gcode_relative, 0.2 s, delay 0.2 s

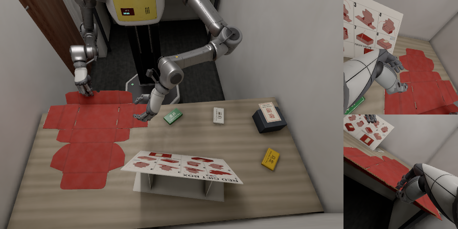R 437 -311 54, 38 9 -92, 93 0 38, 0, tips 17 40 133, 25 55 135, 3 56 134, -12 53 130. L 657 -16 203, -23 -76 -60, -94 1 34, 44, tips 14 -21 134, 25 -81 136, 6 -81 135, -11 -81 131. Base. Camera 1085 110 899, -48 4 -88, 9 100 -1

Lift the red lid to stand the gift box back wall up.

T1 G91 G1 X2.9 Y5.6 Z-8.8 A2.7 B2.7 C1.0 S0.0
T1 M100 (index) -0.5 0.6 1.0
T2 G91 G1 X-0.3 Y0.3 Z0.2 A0.0 B0.0 C0.0 S44.2
